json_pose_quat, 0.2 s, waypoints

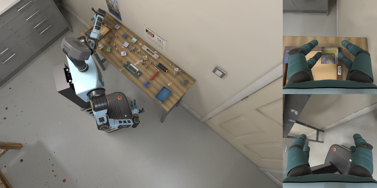R 301 -174 692, 33 77 -54, 36 -63 -69, 112, tips 19 -66 131, 19 66 131, -19 66 131, -19 -66 131. L 213 774 905, -29 56 -78, 89 46 0, 57, tips 19 37 131, 19 -37 131, -19 -30 131, -19 29 131. Base. Camera 269 -622 2324, 6 32 -95, 94 -34 -5
{"right": {"position": [0.301, -0.174, 0.692], "rotation": [0.419, -0.872, -0.093, -0.235], "gripper": 0.112, "thumb": [0.019, -0.066, 0.131], "index": [0.019, 0.066, 0.131], "middle": [-0.019, 0.066, 0.131], "ring": [-0.019, -0.066, 0.131]}, "left": {"position": [0.213, 0.774, 0.905], "rotation": [0.284, -0.488, -0.806, -0.174], "gripper": 0.057, "thumb": [0.019, 0.037, 0.131], "index": [0.019, -0.037, 0.131], "middle": [-0.019, -0.030, 0.131], "ring": [-0.019, 0.029, 0.131]}, "base": [0.000, 0.000, 0.000]}

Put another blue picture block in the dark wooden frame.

{"left": {"position": [0.221, 0.770, 0.893], "rotation": [0.284, -0.491, -0.805, -0.175], "middle": [-0.019, -0.016, 0.128], "ring": [-0.019, 0.015, 0.128]}}
